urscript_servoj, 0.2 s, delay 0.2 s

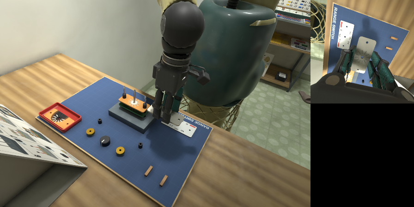R joints 151 1 45 104 -25 -57 133, 601 132 939, 0 0 -100, 98 20 1, 43. Torso joints 410. Camera 927 346 1291, -59 -47 -65, -68 73 10
servoj([2.6363, 0.0208, 0.7870, 1.8226, -0.4375, -0.9987, 2.3286])
rq_move(157)
set_torso([0.410])

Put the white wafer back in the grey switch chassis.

servoj([2.6940, 0.1562, 0.7323, 1.8981, -0.4731, -1.0439, 2.2649])
rq_move(178)
